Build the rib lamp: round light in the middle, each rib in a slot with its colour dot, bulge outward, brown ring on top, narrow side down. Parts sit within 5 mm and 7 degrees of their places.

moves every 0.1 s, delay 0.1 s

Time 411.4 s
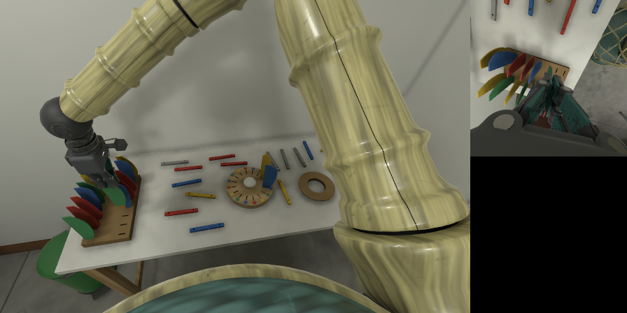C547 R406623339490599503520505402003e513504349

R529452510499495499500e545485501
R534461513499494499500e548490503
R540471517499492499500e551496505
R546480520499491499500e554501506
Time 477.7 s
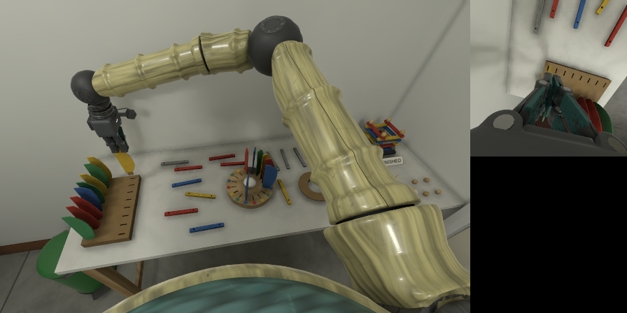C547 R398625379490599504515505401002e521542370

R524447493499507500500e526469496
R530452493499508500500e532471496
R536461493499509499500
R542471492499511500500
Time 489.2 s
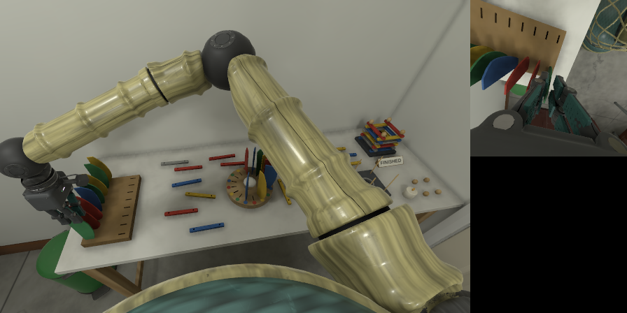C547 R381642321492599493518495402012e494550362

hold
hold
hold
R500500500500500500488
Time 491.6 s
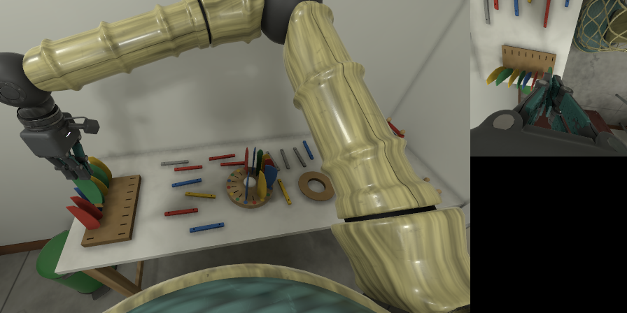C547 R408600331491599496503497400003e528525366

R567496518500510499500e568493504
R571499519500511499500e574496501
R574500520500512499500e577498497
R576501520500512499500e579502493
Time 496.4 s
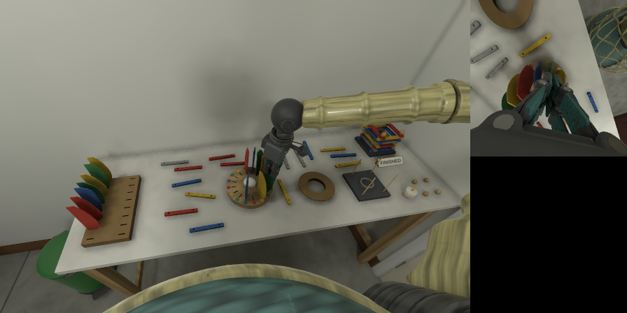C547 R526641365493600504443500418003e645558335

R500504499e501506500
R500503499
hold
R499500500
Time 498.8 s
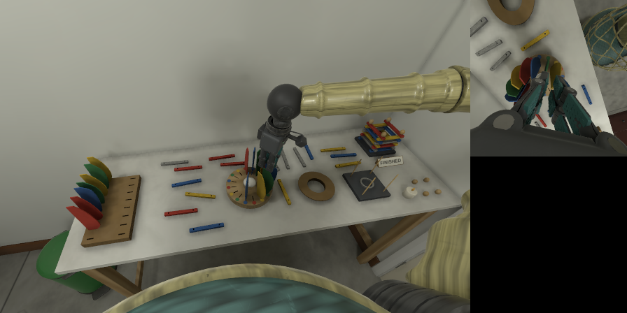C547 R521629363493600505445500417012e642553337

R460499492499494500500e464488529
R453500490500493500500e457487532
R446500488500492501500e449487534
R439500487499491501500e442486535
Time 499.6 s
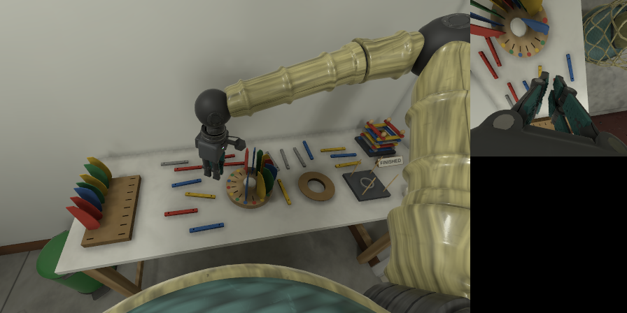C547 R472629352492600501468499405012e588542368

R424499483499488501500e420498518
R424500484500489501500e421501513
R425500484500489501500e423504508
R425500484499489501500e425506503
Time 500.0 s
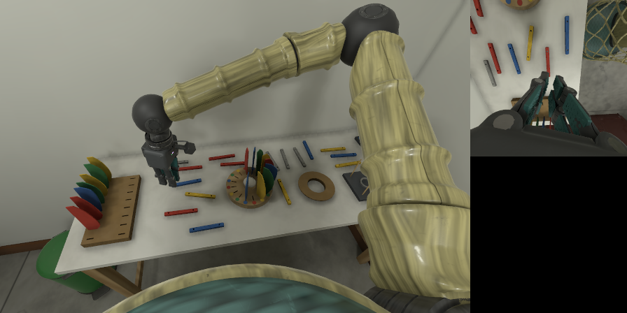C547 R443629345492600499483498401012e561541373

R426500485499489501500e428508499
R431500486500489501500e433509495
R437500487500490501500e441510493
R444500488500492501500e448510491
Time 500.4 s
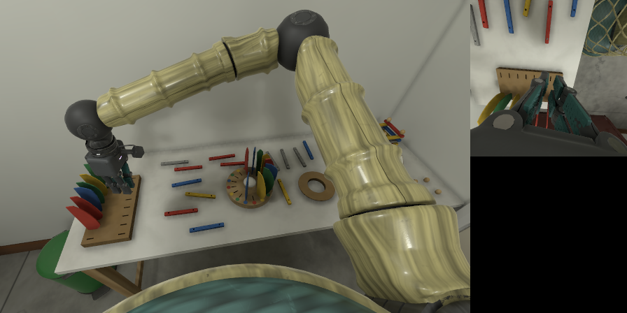C547 R408629337493600496502496400012e523545371

R451501490500493501500e454509490
R458504492500493501500e461508490
R464506494500494501500e467510491
R472509495500496501500e475511493
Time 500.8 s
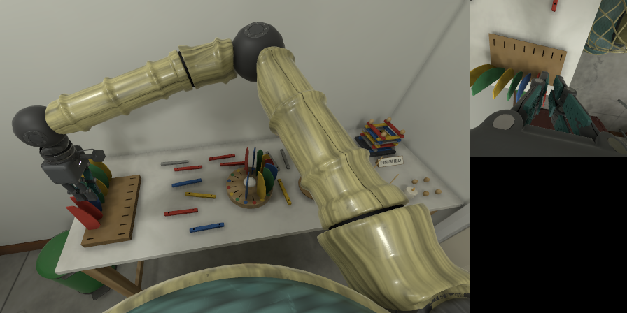C547 R388630332493600494513495401012e504550367

R479510497500497501500e480510494
R486508498e487507496
R491505499500499501500
hold
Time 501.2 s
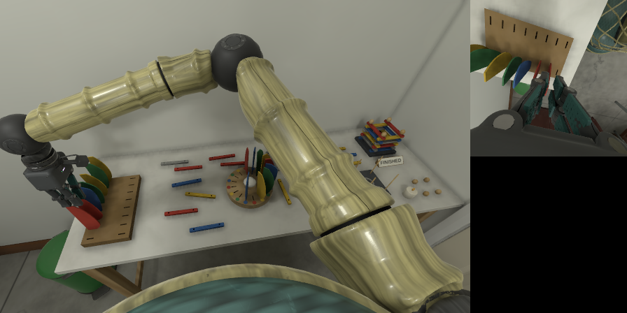C547 R380634330493600493517495402012e498552365

hold
hold
hold
hold
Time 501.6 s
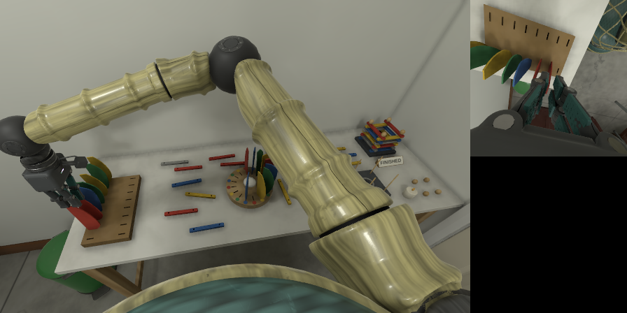C547 R379634330492599493517495402012e497553365

R500500499
R500502498501500500500
R500506498
R500510498
R501514499
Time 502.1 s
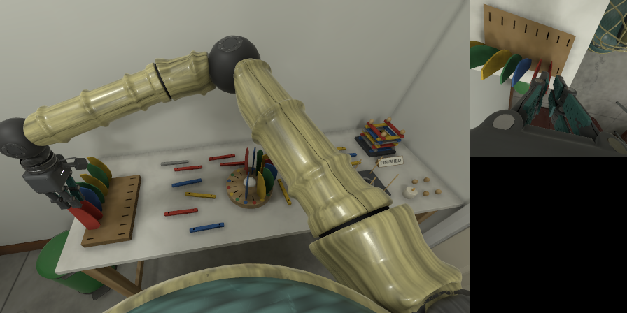C547 R379636330492600494517496402012e497553365

R501516499e500511502
R500513499
R500508499
R500503500
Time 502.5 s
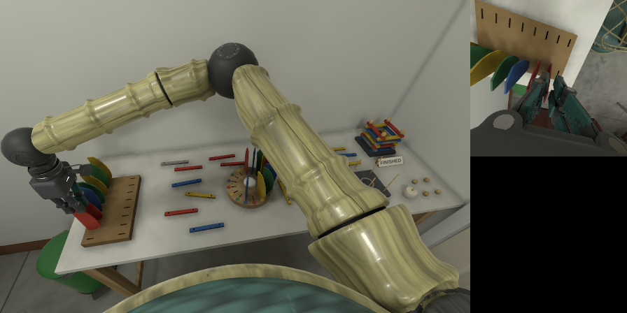C547 R379642329492600494517496402012e496557365

hold
hold
R500500500500500500488
hold
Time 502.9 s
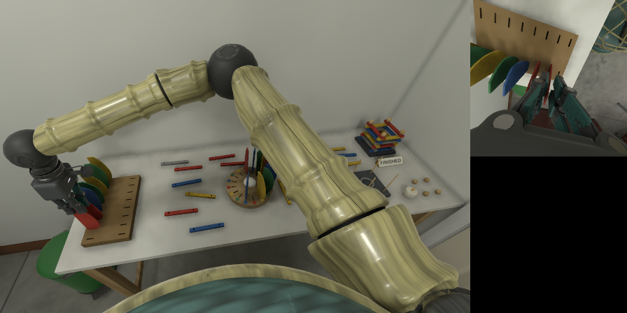C547 R379643329492600494517496402012e496557365

hold
hold
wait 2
R500495500
R500490500
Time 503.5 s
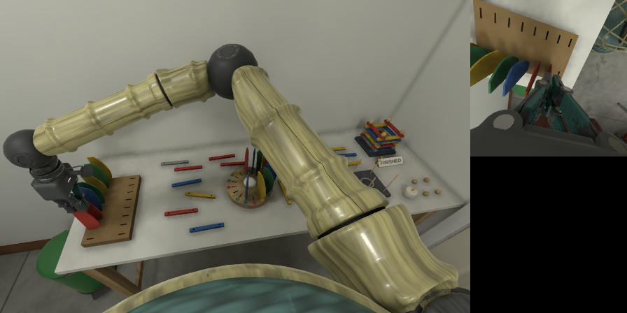C547 R379643329492600494517496402002e496557365

R500482500
R502473501e506487500
R506463503500502500500e511483501
R511455504500504500500e516476501
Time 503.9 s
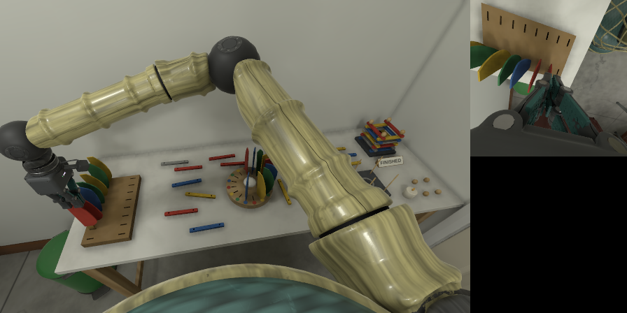C547 R380633330492600494517496402002e499550365

R518449506500506500500e521470501
R523447506500508500500e527470502
R529452508500510500500e532470502
R535460509500512499500e537472502
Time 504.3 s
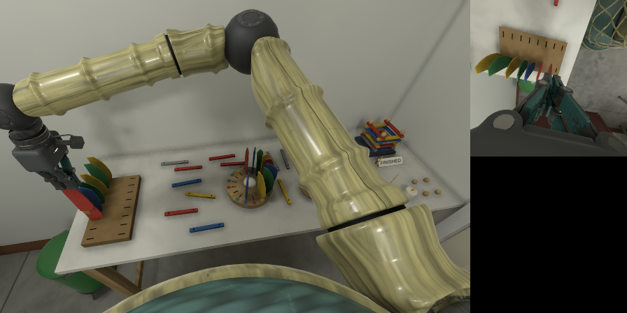C547 R386614332491599496509496400002e507540366

R543471509500514499500e543477504
R549480509500516500500e549480504
R555488510500519500500e555482503
R561495511500521499500e559486502
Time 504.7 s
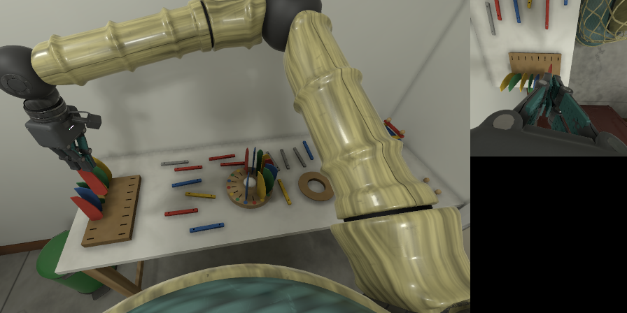C547 R404600336490599498488497401002e526529367

R565499512500522499500e564488500
R568501512500522499500e567490497
R570500512500523499500e568491493
R570500512500523499500e568493489
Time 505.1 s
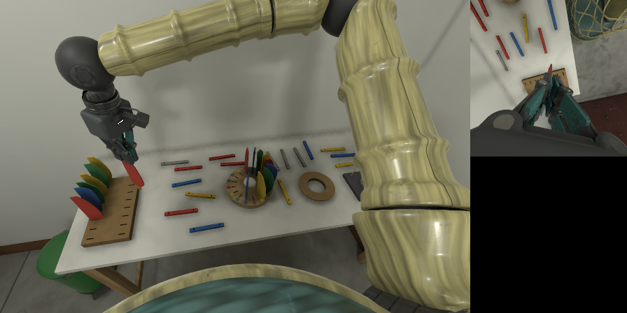C547 R432598341490599502457497410002e554524367

R569500511500523499500e568496486
R570501511500523498500e568499482
R569501512500523498500e567501479
R567500512500523498500e565504477
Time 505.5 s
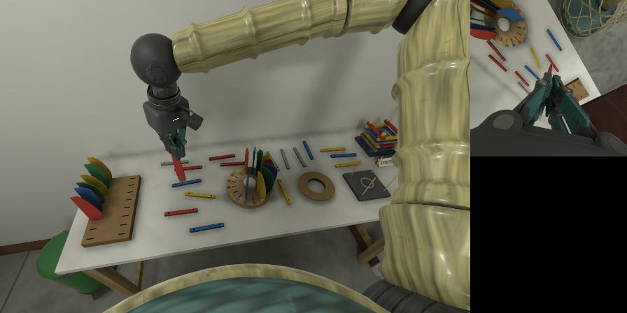C547 R466598347492600506426498433002e592522359

R563500510500521498500e561507476
R558501509500520499500e556509474
R552501509500518499500e549510475
R546500508500515498500e542510477
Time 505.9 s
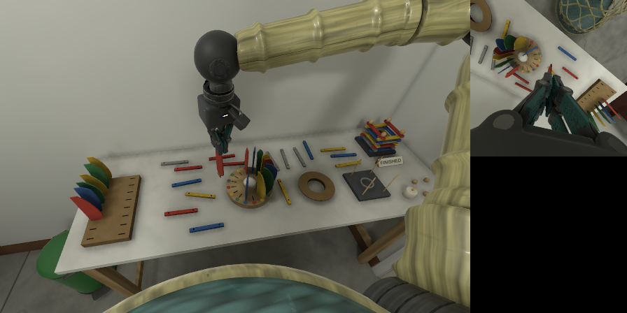C547 R492598352494600508409498459002e617526348

R539501507500513498500e534511480
R532501506500511499500e528511483
R526504504500509499500
R520507503500507499500
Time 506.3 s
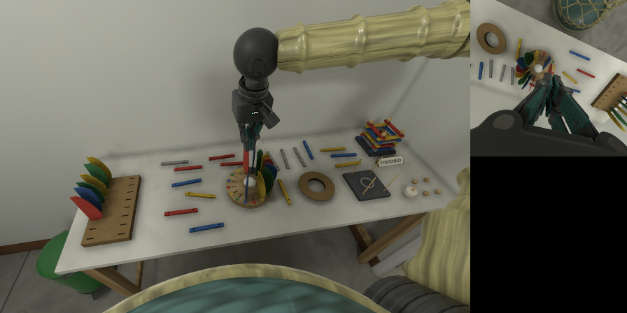C547 R507598355497600509403499474002e628530341

R513514502500505499500
R507522502500503499500
R503532501e500515506
R501541500e499519509
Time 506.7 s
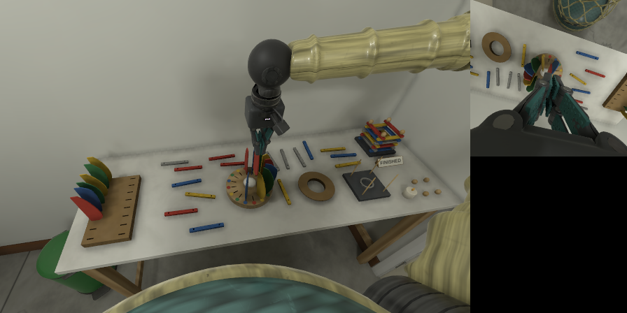C547 R513606356499600509402500483002e633536340

R500545499e498518510
R499545499e497516510
R499539499e497515509
R500530499e497514507
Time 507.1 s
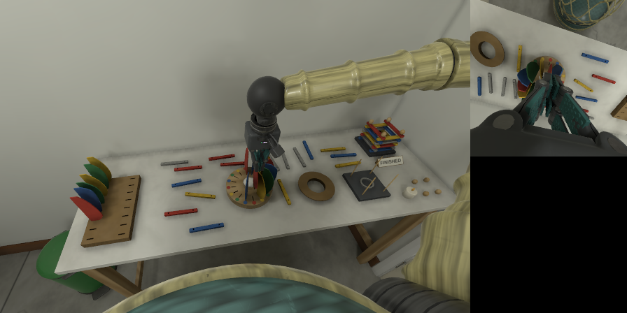C547 R513626356499600508402500483002e631543344

R500519500
R500512500
hold
R499501499
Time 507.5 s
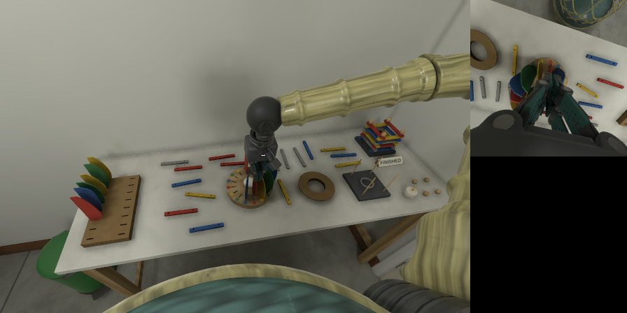C547 R514634356499600509402500483002e631546346

hold
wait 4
R500501499
R500503498
R500505499
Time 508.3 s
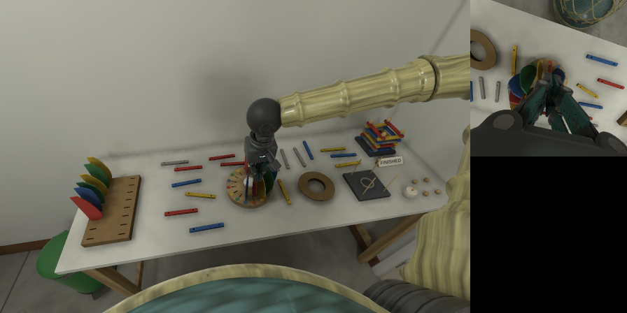C547 R514634356499600509402500483002e631546346

R500505500
R500505500
R500505499
R500504499
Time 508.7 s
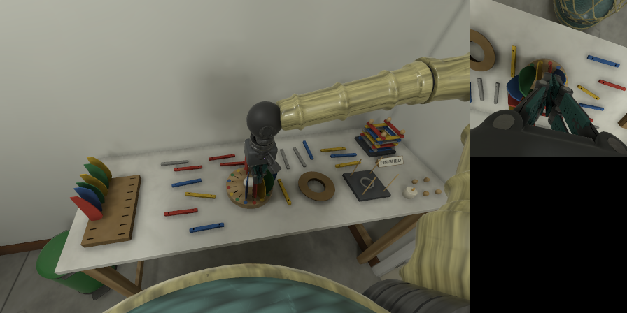C547 R514636356499600509402500483002e631547346

R499504500
R499505500
R500506500
R500507499
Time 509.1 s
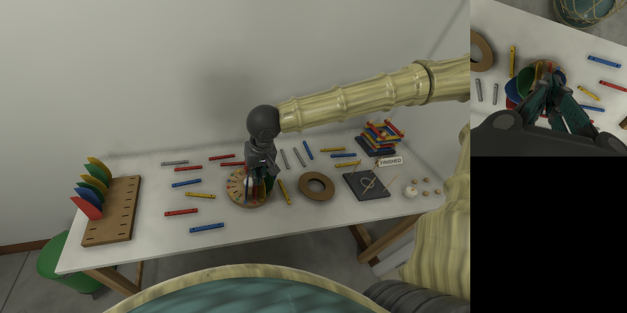C547 R514638356499600509402500483002e630547347

R500507499
R499507500
R499506500
R500504500
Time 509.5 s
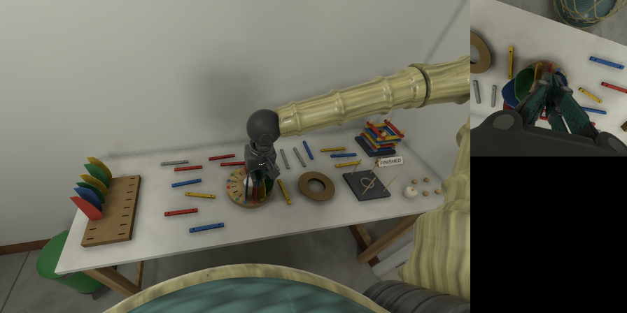C547 R514641356499600509402500483002e630548348

R500502499
hold
hold
hold
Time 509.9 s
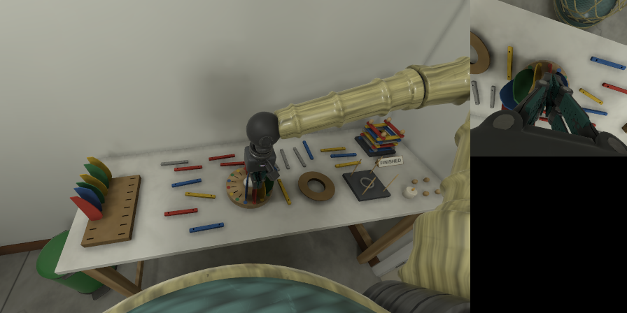C547 R514643356499600509402500483002e629549348

hold
hold
hold
hold
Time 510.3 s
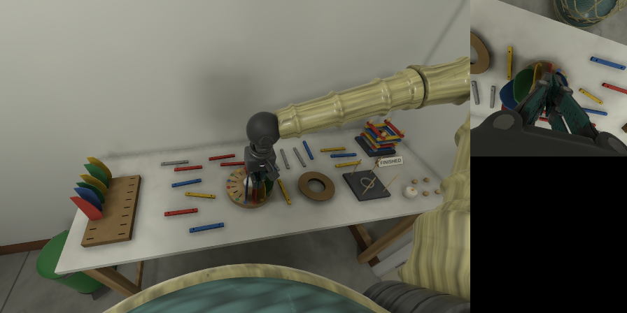C547 R514643356499600509402500483002e629549348

R500500500500500500510
R500500500500500500506
hold
R499500500
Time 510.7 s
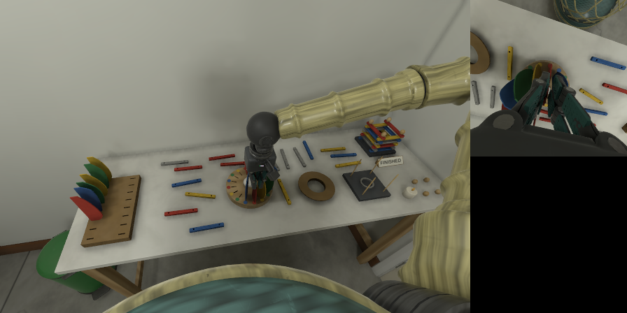C547 R514643356499600509402500483012e630549348

hold
hold
hold
hold
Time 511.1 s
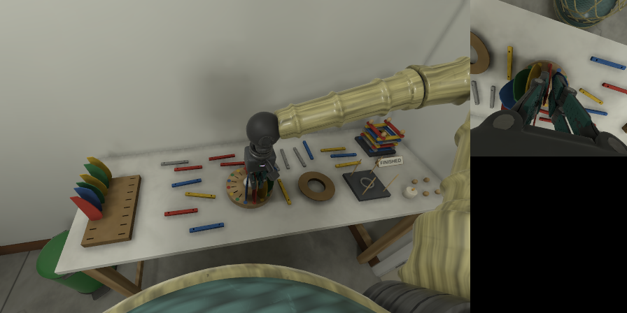C547 R514643356499600509402500483012e629549348

hold
hold
R500496500
R500490500e503499497
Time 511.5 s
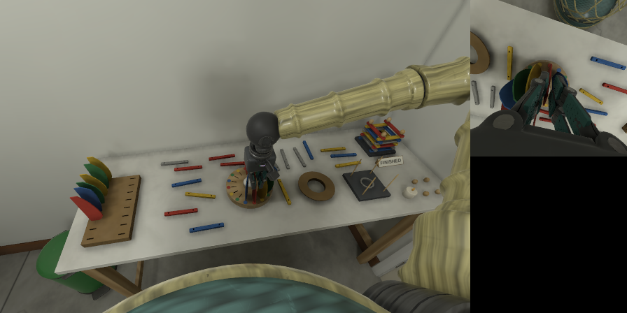C547 R514643356499600509402500483012e629549348

R499482499e504496496
R497476499500499500500e502491496
R493475499500498500500
R488479499500496500500
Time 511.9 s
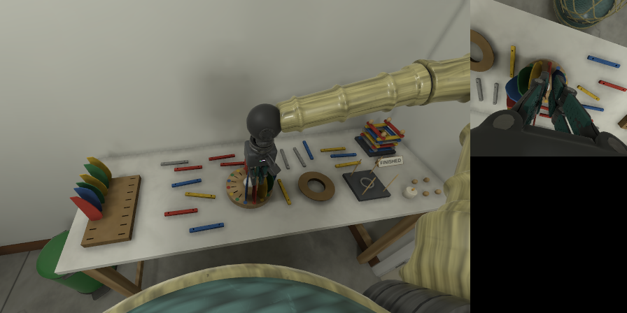C547 R513636356498600509402500482012e630547346

R481486498500494500500
R475493497499492500500
R469497497499490500500e471494519
R463499497500488501500e466495521
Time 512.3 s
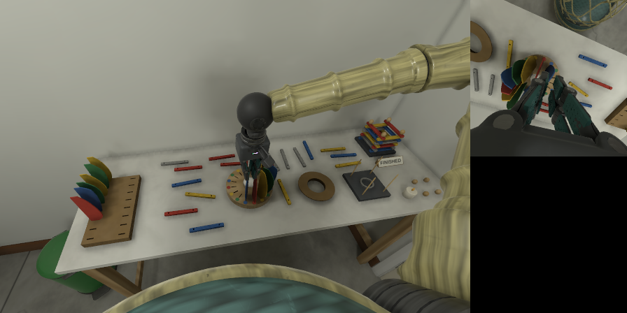C547 R504629355497600508404500472012e620540352

R457501495500486501500e458494523
R451500494500484501500e451493524
R444499494500482501500e445495525
R439500493500480501500e439496524
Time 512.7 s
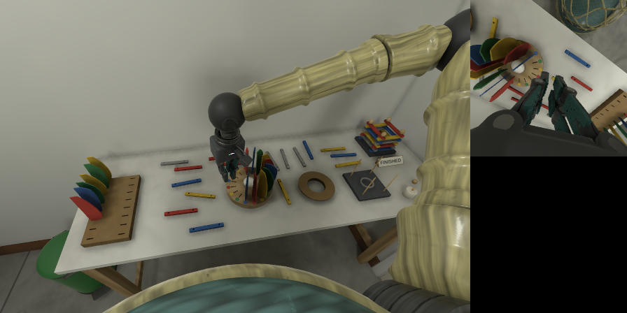C547 R487629353495600507411499454012e605538360

R434500493500478501500e434498522
R431500493499478501500e433502520
R431500492499478501500e433505516
R430500492500477501500e434508513
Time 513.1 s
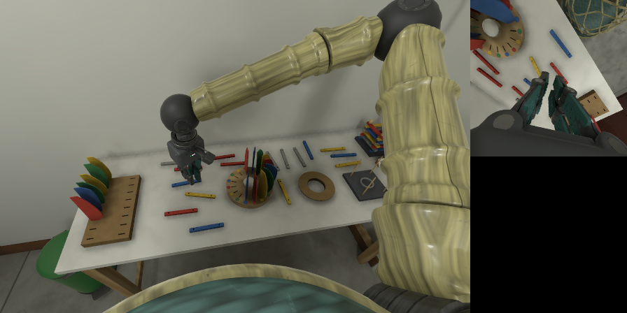C547 R456629349493600504433498426012e569537371

R430500492500477501500e434509509
R431500492499477501500e436510505
R431500493499477501500e437512502
R433500493500477501500e439514499
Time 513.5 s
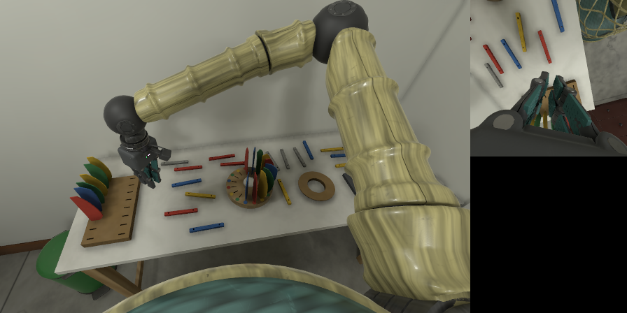C547 R425629344492600500463497407012e540542373

R437500493500479501500e443514496
R442501494500481501500e448514494
R448500495500483501500e455513493
R455501496500485501500e460512492
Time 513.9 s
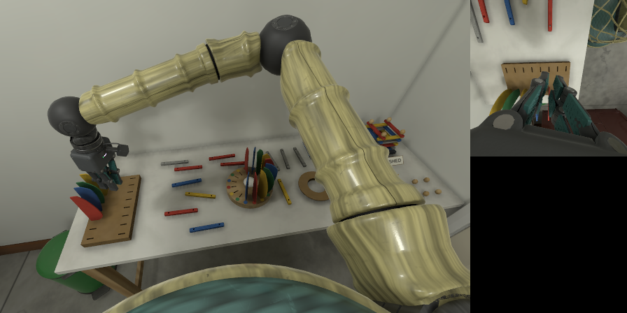C547 R401629341492600497490496401012e521546371

R462503497500487501500e466512492
R468506497500489501500e470511492
R474510498500492501500e477513494
R480510499500494501500
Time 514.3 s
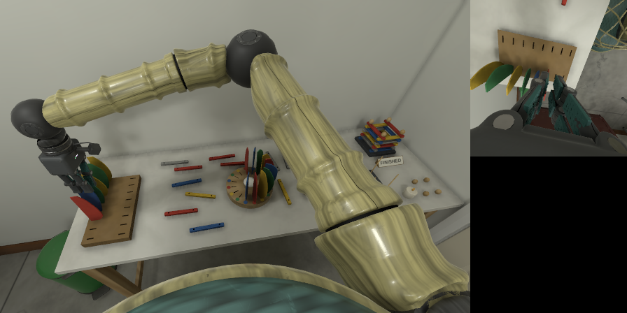C547 R384630339492600494510495401012e505552368

R487508499500496500500
R493505500501497500500
R497502500
R499500500500500501500
